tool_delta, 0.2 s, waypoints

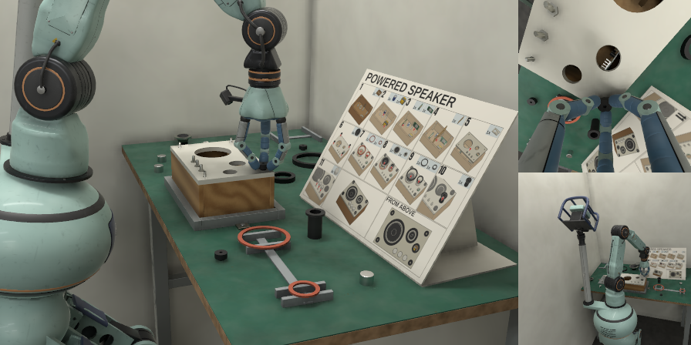R 9 370 1161, -1 100 0, 91 0 42, 16, tips 0 -16 145, 14 7 145, -12 10 146. Base. Camera 481, 0 32 95, 100 0 0

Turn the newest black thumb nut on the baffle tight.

R499500499499500559485t500509496i488494494m512489492 B500500500
